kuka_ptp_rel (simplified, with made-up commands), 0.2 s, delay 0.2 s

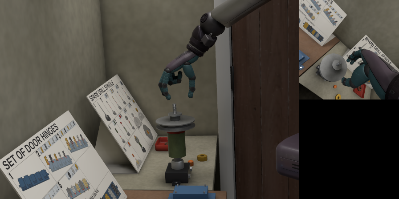R joints -10 13 -2 104 39 41 -68, 505 155 262, 0 0 -100, 63 78 0, 52, tips 14 13 124, 24 80 125, 7 80 125, -10 40 64, -21 39 58. Torso joints 675. Base. Camera -562 1080 559, 78 -59 -21, -61 -79 -7

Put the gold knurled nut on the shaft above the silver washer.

PTP_REL {A1 4.84, A2 4.62, A3 0.68, A4 0.38, A5 5.00, A6 -2.04, A7 -7.85}
GRIP(52.8)
